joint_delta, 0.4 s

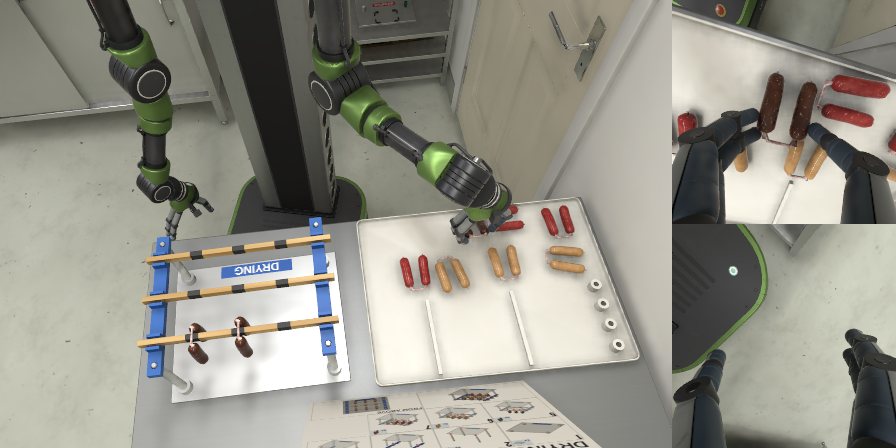R joints 38 -4 28 -1 -54 -1, 146 -272 483, 14 -10 -99, 81 -57 17, 126, tips 0 -75 146, 12 74 147, -12 74 147. L joints 50 -7 105 -36 -80 -115, 269 542 831, 0 0 -100, -41 91 0, 52, tips 0 35 145, 12 -35 147, -12 -32 147. Torso joints 677. Base. Camera 845 383 1820, -48 -13 -87, -16 98 -6

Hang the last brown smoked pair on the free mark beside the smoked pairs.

Rt500500500i500500500m500500500 L444516683524358359498t500499500i500502500m500500500 B500500500
